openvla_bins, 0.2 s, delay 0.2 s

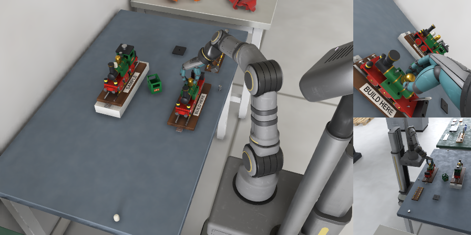R 53 -141 1380, 0 69 72, -98 -16 16, 16, tips 11 24 104, 21 52 105, 4 53 105. Base. Camera 1061, -1 -68 -74

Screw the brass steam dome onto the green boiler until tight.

128 128 128 129 166 168 5 128 128 128 128 128 128 128 128 128 128 128 128
